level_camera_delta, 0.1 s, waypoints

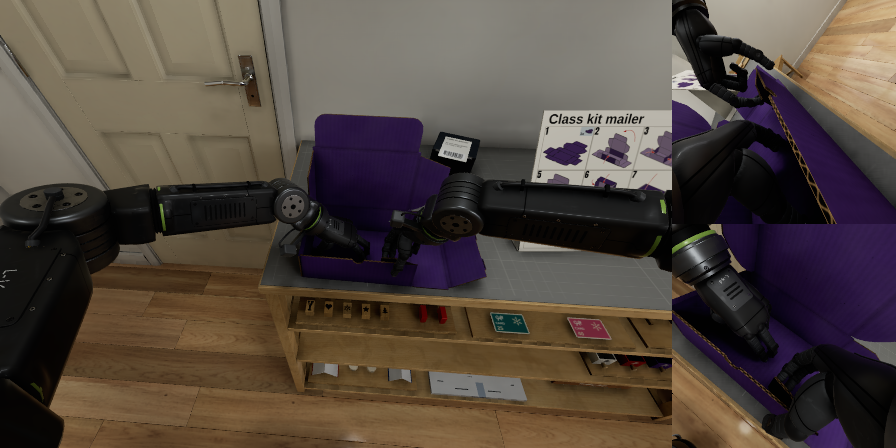R 109 463 341, -28 91 -31, -5 31 95, 37, tips 12 15 104, 20 66 105, 5 63 106, -8 34 55, -18 33 50. L 14 516 404, 4 98 19, -100 3 7, 81, tips 13 11 102, 20 -86 105, 6 -88 105, -9 -34 55, -18 -32 50. Base. Head 6 46. Camera 528, 0 72 69, 100 0 0

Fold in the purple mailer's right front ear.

R556463517534498518499t500500500i500497500m500500500r500500499l500500500 L498513499500501501491t503495502i501511502m499499500r500500500l500500500 B500500500 E499500
